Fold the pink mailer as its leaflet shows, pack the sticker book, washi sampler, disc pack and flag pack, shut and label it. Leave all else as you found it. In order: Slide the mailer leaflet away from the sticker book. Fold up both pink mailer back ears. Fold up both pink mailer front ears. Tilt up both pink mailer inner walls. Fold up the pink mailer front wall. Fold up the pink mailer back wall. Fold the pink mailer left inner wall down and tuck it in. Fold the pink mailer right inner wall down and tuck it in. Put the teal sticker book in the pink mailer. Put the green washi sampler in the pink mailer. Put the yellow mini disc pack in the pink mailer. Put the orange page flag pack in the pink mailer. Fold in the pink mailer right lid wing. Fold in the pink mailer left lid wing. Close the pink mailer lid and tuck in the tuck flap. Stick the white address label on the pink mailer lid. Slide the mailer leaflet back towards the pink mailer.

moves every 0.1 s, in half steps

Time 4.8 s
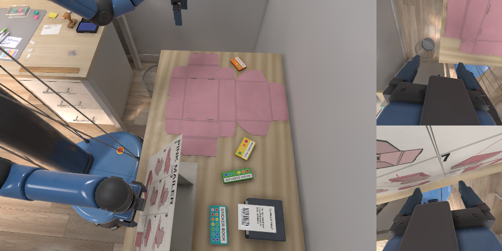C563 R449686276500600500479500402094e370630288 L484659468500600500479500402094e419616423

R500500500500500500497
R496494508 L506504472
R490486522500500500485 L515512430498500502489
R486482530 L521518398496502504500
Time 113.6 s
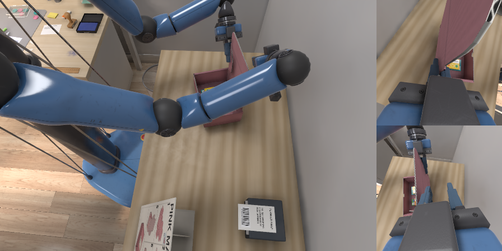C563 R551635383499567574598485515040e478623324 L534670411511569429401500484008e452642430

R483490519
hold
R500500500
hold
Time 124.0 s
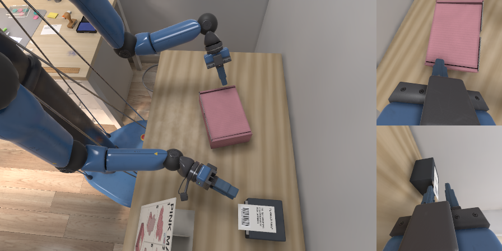C563 R529684284587506451507400499030e402653309 L528682392530575441405524482000e432651419

L517496481
L505498495500500498500
L500500500
hold
R500500500
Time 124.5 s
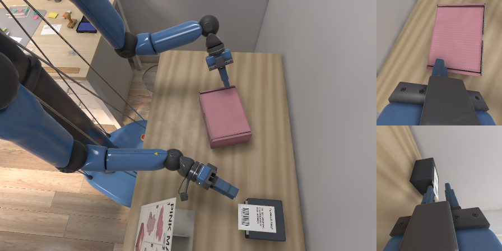C563 R529684284587506451507400499030e403653309 L530681390531574441405526482000e433650419

R501512494499500498500
R504526484499500494500
R508526473500500492500
R511518464500500492500
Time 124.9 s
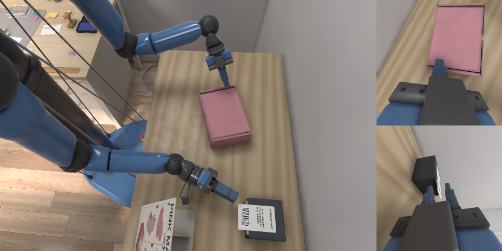C563 R530688281587503451503400500030e406653309 L530681390531574441405526482000e432650419

R512510460499500494500
R511504462
R511500464
R508498467
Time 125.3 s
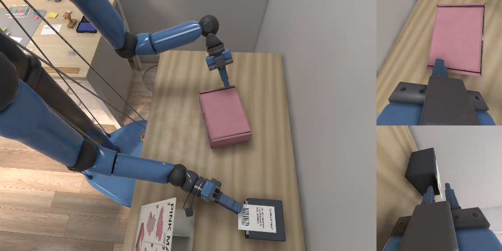C563 R533689272587500451500400500030e410653309 L530681390531574441405526482000e432650419

R505500481
hold
hold
R500498500500502500470
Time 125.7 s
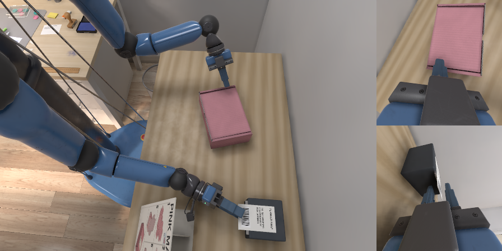C563 R533689270587500451500400500030e411653309 L530681390531574441405526482000e432650419

hold
hold
hold
hold
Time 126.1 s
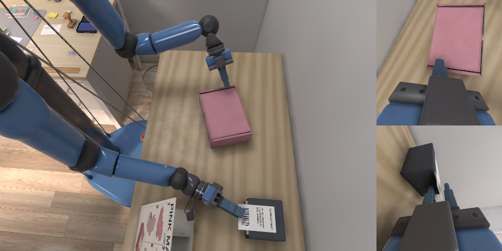C563 R533689270587500450500400500019e411653309 L530681390531574441405526482000e432650419

hold
hold
hold
hold
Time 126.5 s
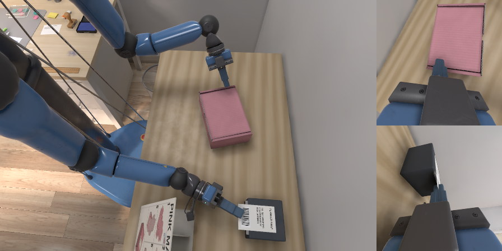C563 R533689270587500450500400500000e411653309 L530681390531574441405526482000e432650419

R496490501
R491480502
R488474505500498502500
R492472508501498504500
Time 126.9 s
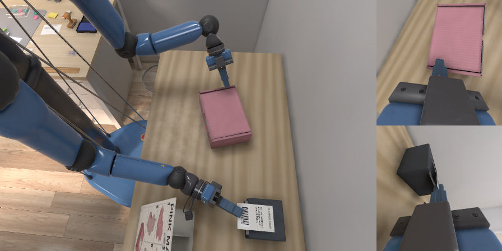C563 R532685270587501451501400500000e408653310 L530681390531574441405526482000e433650419

R496470507501500506500
R496470507501500506500
R497474505501500506500
R497478505
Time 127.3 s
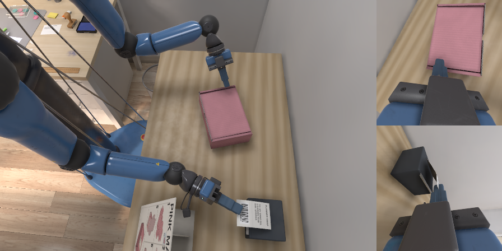C563 R531679272587506451506400499000e404653310 L530681390531574441405526482000e432650419

R497486503500500502500
hold
hold
hold
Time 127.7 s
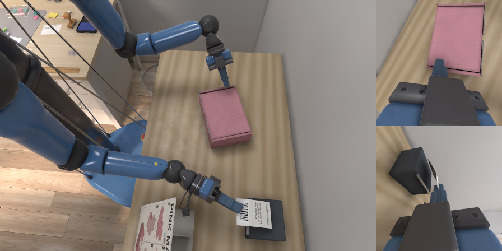C563 R531678272587506451507400499000e403653310 L530681390531574441405526482000e432650419

R497492530498498500500 L501498502
R494482560498496500500
R491480582498494500500 L501498502
R489482596498492501500 L501500502
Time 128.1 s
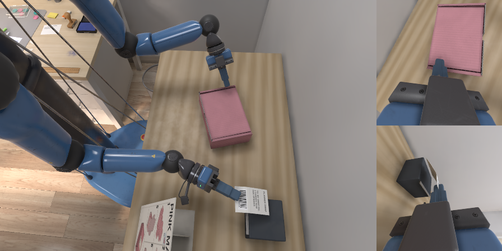C563 R529675284588506453507400501000e400652309 L530681390531574441405526482000e433650419

R487484606497490503500 L501500502
R487488616499490506500 L500500500500498500500
R486492620501488506500 L500500500
R485490622500486508500
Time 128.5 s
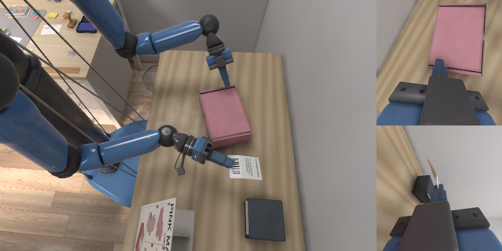C563 R526672309591509460510401502000e399652304 L530681391532574441405526481000e433650419

R486490620500488508500
R486490618502488509500
R487492616502488511500
R488492612500488510500
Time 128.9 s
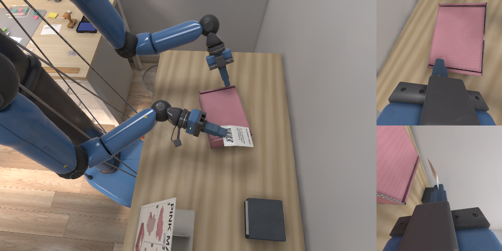C563 R523670335593516468518402503000e406653304 L530681391532574441405526481000e433650419

R487496606499490512500
R487502596499492514500
R490506576499492512500
R493508554500494510500
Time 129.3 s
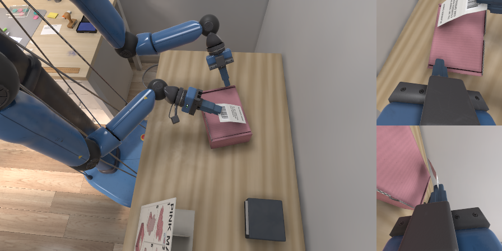C563 R520671356593524474526404505000e413653310 L530681391532574441405526481000e433650419

R497504528
R500500508
hold
hold
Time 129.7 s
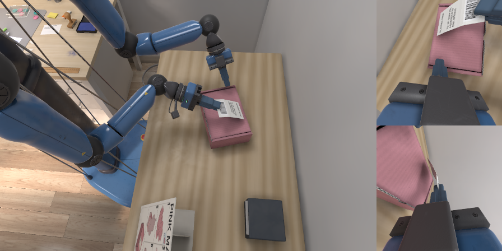C563 R519671360593526475529404506000e414653312 L530681391532574441405526481000e433650419

R498510500 L498512500
R496522499 L496524499
R496528499 L496524499
R494530499 L498518500
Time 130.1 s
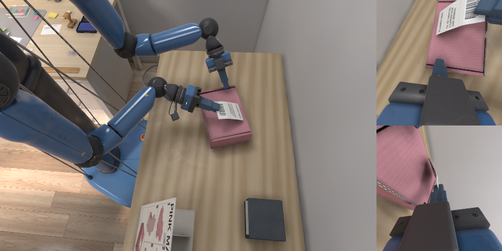C563 R519676360593526475529404506000e414653312 L530686391532574441405526481000e432651419

R490530498 L500514500
R488532497 L500518502
R490532498 L500518502500500500500
R494528499500500502512
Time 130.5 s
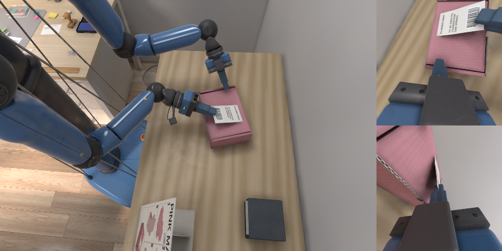C563 R516682359593526475528404505000e414653311 L530686391533573440406527481000e432651419

R498516500
hold
hold
hold
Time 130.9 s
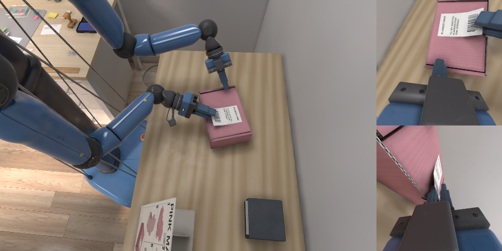C563 R515684359593527475529404506012e413653311 L530686391533573440406527481000e431651419

hold
R500502500
R484500498
R466498494
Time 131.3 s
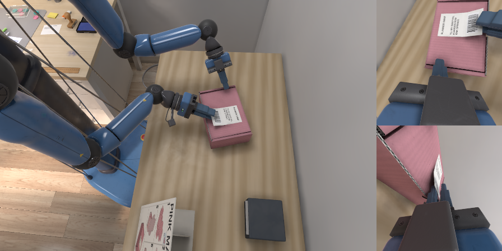C563 R514684359593527475529404506012e413653310 L530686391533573440406527481000e431651419

R465498494
R471500493
R484500496
hold
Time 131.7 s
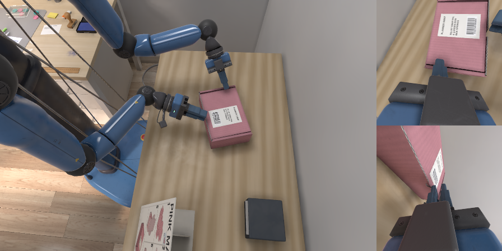C563 R507683357593527475529404506012e410653306 L530686391533573440406527481000e431651419

R504502501500500500500
R504502501
R506500501500498502497
R524488502503490513500 L500522502
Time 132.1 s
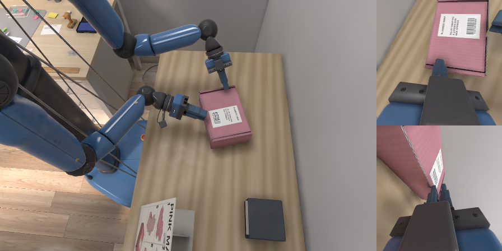C563 R507683357593527476529405506012e410653306 L530686391533573440406527481000e431651419

R547476503507480524500 L500528502
R578480510509472531500
R606492519511470533500
R614508521511470533492
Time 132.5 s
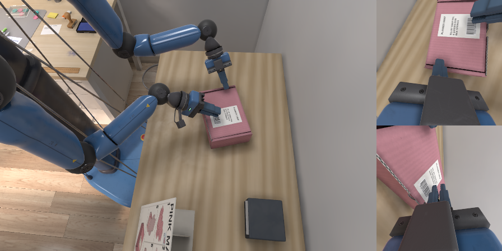C563 R523679359588548495548413507008e412653309 L530686391534572440406528481000e431651419

R604520521511470531500
R572524515509476525500
R541526508506484518500
R518528504502492511500
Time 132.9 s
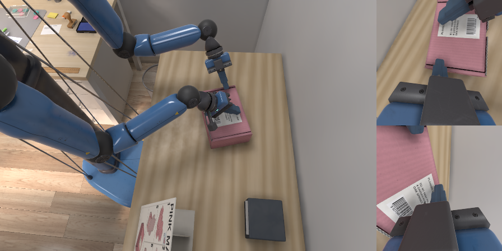C563 R539684362577563514562422511000e424652316 L530686391533572439406527481000e431651419

R501526502
R482518498500500502500
R465510494
R453506491
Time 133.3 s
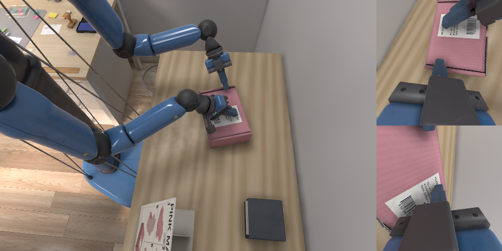C563 R535687361576564514563423512000e421653314 L530686391533572439406528481000e431651419

R449506490
R448506492
R448506492
R449506490
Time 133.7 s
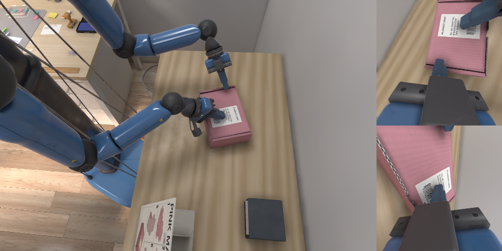C563 R522687359576564514562423512000e411653309 L530686391533572440406528481000e431651419

R453504491 L500524500
R465492494 L500504500
R476476496 L500480500
R484462498 L500464500
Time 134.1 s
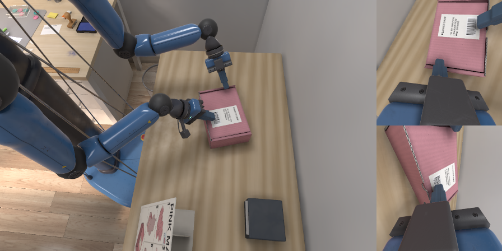C563 R514685357575564514563423512000e404653304 L530684391532574440405526481000e432651419

R484458498 L500464500
R488474497 L498480500
R496492499
hold
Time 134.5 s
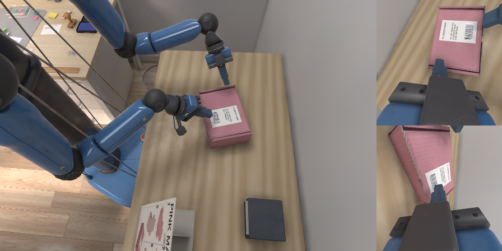C563 R511679357575564514563423512000e403653303 L529679391532574441405526481000e432651419

hold
hold
hold
R474502488500502508500 L479492460496504507500
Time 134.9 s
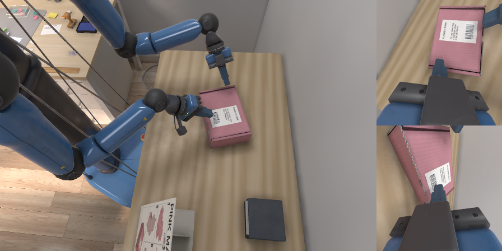C563 R512679357575564514563423512000e403653303 L530680391532574441405526481000e432651419

R449506473498504516510 L458484416490508516510
R433510463499504522500 L447480395487508520509
R425512460498504524520 L443480388487510521514
R421512459498504526500 L441478385486510523500
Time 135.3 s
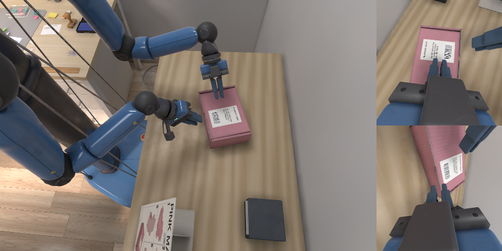C563 R496681349563577511576436511020e393650296 L517675366516572432401509487010e431651414

R421510461497506528511 L439478385486510525511
R423510461495506528500 L440478383486510525500
R423512461495506528510 L441478385488508524507
R421512461495506528500 L441476385490508524500
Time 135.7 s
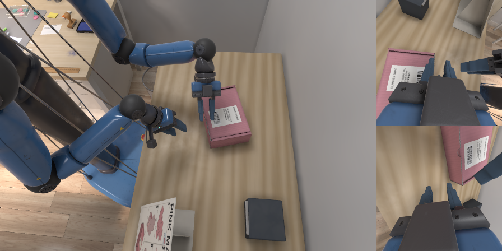C563 R481683341548587507587451509041e388648293 L506671343500567426401492492028e432650410

R421510459495504528509 L441476385490508526507
R421510459495504528500 L441476385490508526500
R421510459495506530500 L439476385490508526500
R424510457496506532500 L439476385492508527500
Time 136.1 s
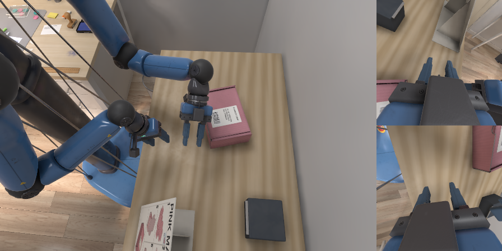C563 R463685332529596502595471506050e379645289 L492666318483560422404472500035e435649403

R426510456498506533500 L441476385494506525500
R433510461499506531500 L443476388494506525500
R442508468498506526500 L447476395494506523500
R459504476499504520500 L460482418497504520500
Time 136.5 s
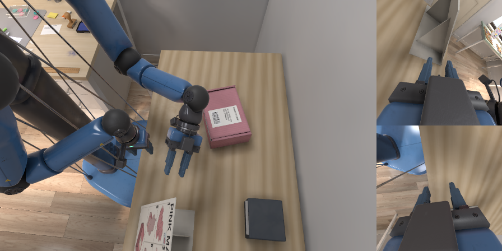C563 R448687323507600500600493502050e371642292 L479661293468552421411454506035e439645392

R473504483499502514500 L474488444499502514500
R485502492498500508500 L489494471
R496500499
hold
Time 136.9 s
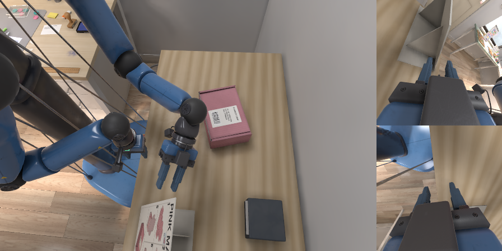C563 R444688321500600500600500502050e370641294 L476659285464550421414449507035e441643387

hold
hold
hold
L497500470
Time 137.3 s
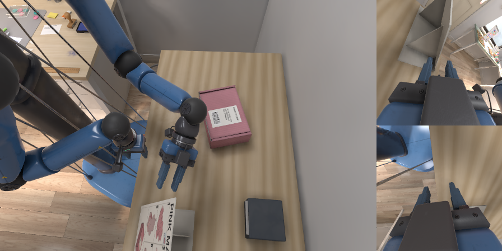C563 R444688321500600500600500502050e370642294 L476659285464549421414449507035e441643387

L494500441500500500494
L494498437
L497498446500500500487
L496500456
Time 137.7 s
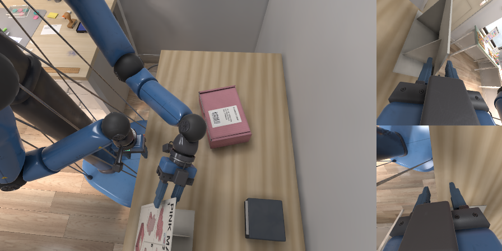C563 R444688321500600500600500502050e370642294 L474659271464549421415448507028e444638379

L496500466
L498498483
L501498496
hold
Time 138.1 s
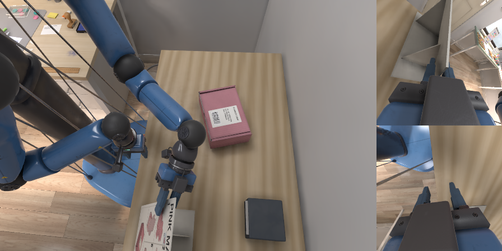C563 R444688321500600500600500502050e370642294 L474659268464549421415449507022e445636376

L500500500500500500478
hold
hold
hold
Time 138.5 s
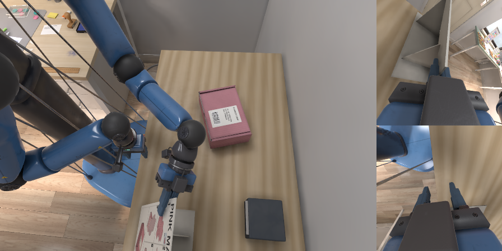C563 R444688321500600500600500502050e370642294 L474659268464550421414449507007e444636376

L500500510
L501500529
L505500548
L506500563
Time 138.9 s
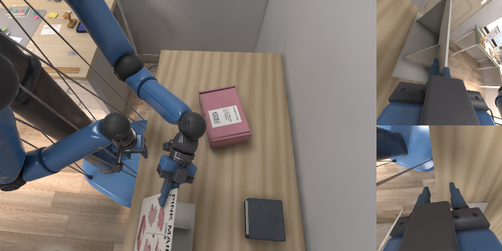C563 R444688321500600500600500502050e370642294 L475659276464550421414450507007e443639380

L505500573
L506500579
L507500582
L507500582
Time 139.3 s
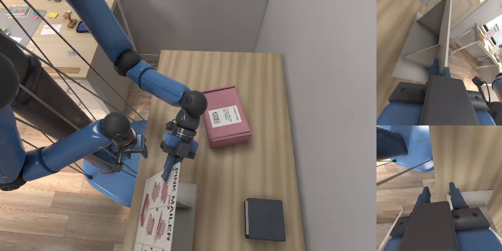C563 R444688321500600500600500502050e370642294 L476659293464550421414449507007e439644391

L506500579
L507500576
L505500565
L504500552
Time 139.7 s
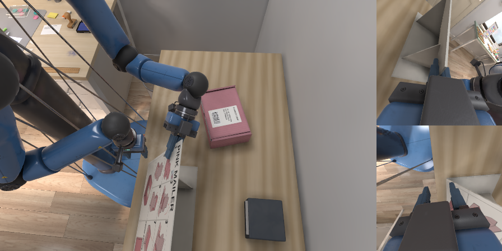C563 R444688321500600500600500502050e370642294 L478659309464550421414449507007e435648399

L502500535
L501500515
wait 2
L500500500500500502513
L501500504500500502523
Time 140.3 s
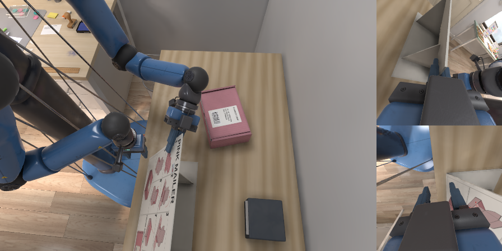C563 R444688321500600500600500502050e370642294 L478659312464550421414449507007e434649402

L504500534
L506500563500500502536
L507498574
L506494571500500502538
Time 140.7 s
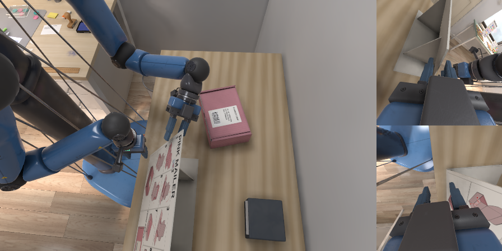C563 R444688321500600500600500502050e370642294 L479659324464549421414449508037e432650406

L504490569
L505490567502500500519
L505492555
L504494542500500500500
